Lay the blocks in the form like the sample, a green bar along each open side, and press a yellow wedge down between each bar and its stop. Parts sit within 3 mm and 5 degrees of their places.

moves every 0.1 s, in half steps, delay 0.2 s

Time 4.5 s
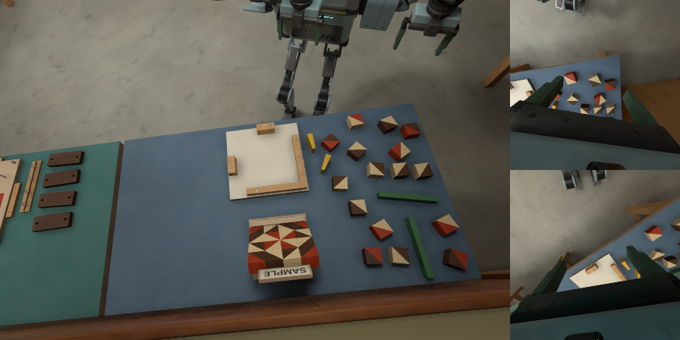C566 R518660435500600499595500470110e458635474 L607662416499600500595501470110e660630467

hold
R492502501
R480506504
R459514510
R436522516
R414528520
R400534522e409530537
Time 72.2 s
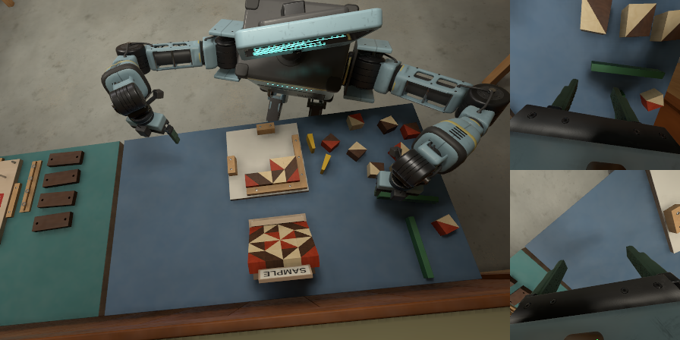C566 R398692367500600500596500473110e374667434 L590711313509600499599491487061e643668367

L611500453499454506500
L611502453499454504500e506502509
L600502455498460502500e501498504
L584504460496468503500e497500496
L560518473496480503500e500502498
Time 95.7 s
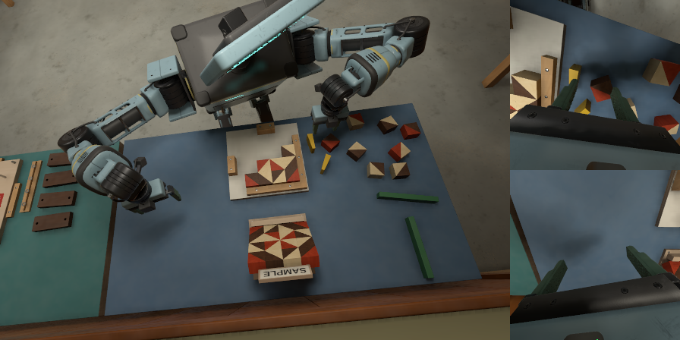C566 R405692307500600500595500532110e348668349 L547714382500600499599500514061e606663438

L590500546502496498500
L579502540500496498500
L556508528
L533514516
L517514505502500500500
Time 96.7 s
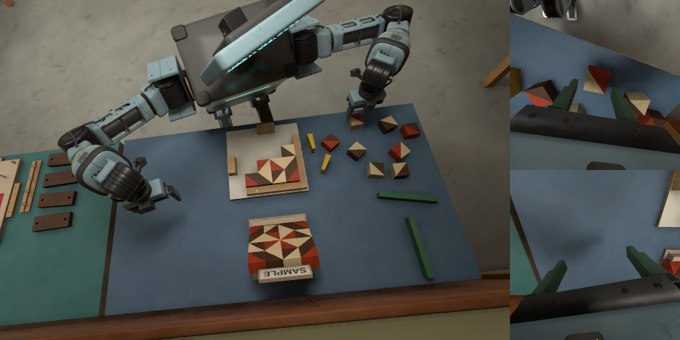C566 R405692307500600500595500532110e348668349 L574717396500600500598500517061e607678465

hold
L502518500500500498500
L504536499
L506542501
L504536501500500498500
L502524500
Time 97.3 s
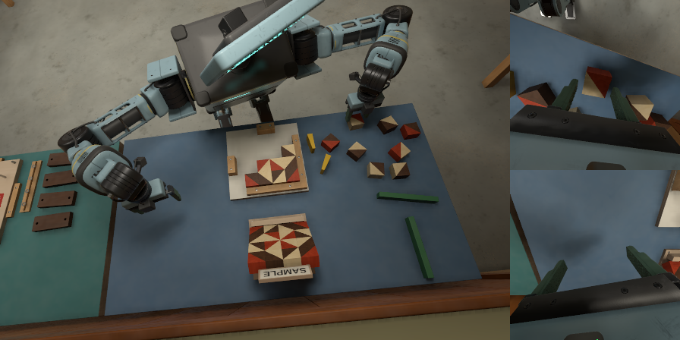C566 R405692307500600500595500532110e348668349 L575723395501600500598499517061e607679466

L500510500500500500460
L500502500500500500460
L500500500500500500460
L500500500500500500490
L500496500500500500490
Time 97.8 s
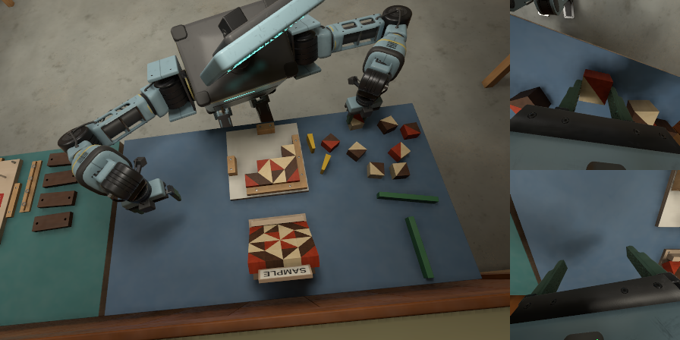C566 R405692307500600500595500532110e348668349 L575726396502600500598498517047e607680466

L500482500500500500490
L500462498
L498440498500502500500
L491424496500508500500
L473434485500522500500
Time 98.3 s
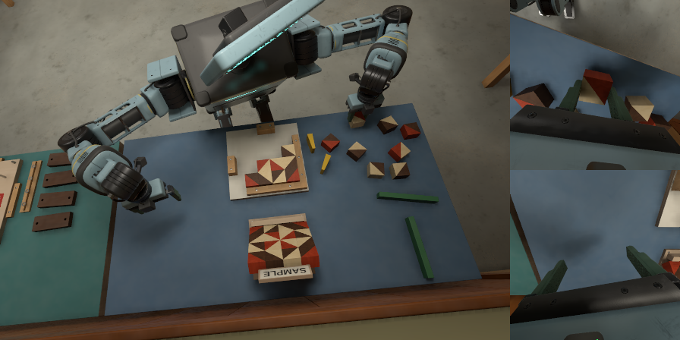C566 R405692307500600500595500532110e348668349 L575719395502600500599498517047e607678465

L451456475500538500500
L426480461500554500500e504452424
L406494452500564502500e498448401
L393498451500566502500e489448384
L389500451500566502500
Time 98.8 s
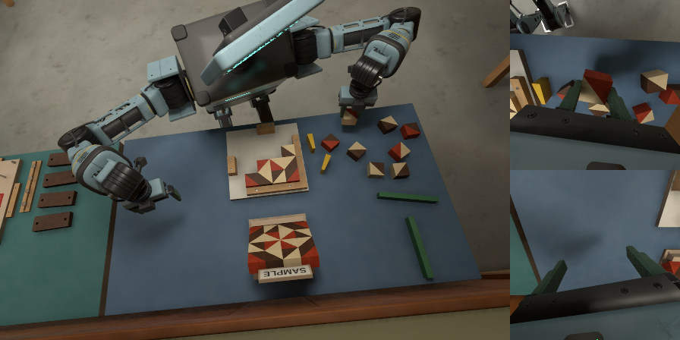C566 R405692307500600500595500532110e348668349 L559708388502600500597498477047e607668447

L389500451498568500500
L388500454498568502500
L386500456500568502500e443468376
L388500458500566502500e432474382
L389500459500566502500e425482390
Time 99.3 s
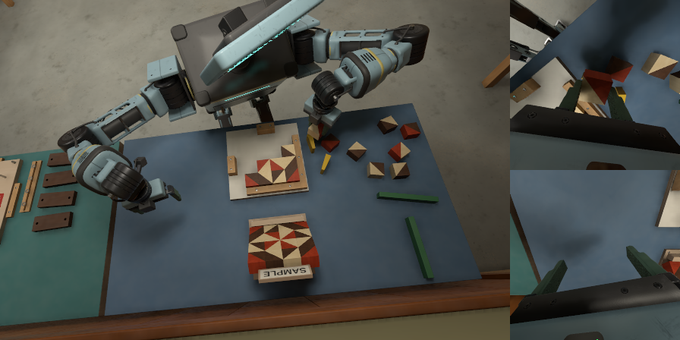C566 R405692307500600500595500532110e348668349 L528708376501600500565499424047e596657412

L389500461498566502500e416490398
L398500466498558502500e421494415
L414502473498546502500e429498434
L438504481498528500500
L463504488500512500500
